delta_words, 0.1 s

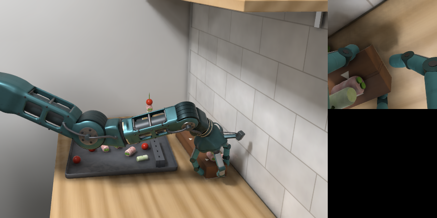R 171 555 949, 25 96 7, -69 23 -69, 61, tips 0 -47 153, 18 10 147, -42 24 152. Base. Camera 587, 0 35 94, 100 -1 0

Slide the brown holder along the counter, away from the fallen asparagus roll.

R left 3 down 1 away 13 tipaway 1 close 18t500525494i495498498m531483491 B500500500
